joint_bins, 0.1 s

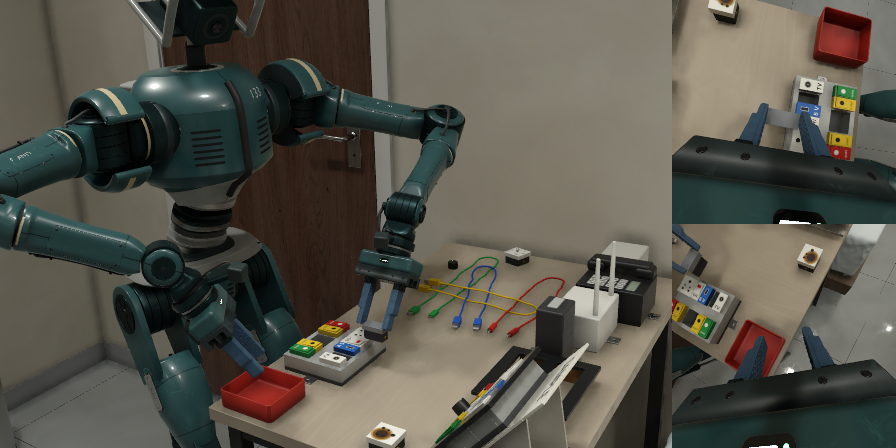R joints 89 72 -119 125 -116 32 13, 403 -205 127, 37 44 -82, 76 -65 -1, 50. L joints 73 44 -101 110 -101 41 -17, 411 59 94, 9 -54 -84, -99 -16 0, 43. Torso joints 418. Base. Camera 1262 -824 691, -69 65 -32, 70 71 -6

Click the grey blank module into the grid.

128 128 128 128 128 128 128 116 128 121 125 133 111 129 152 78 128 128 128 128
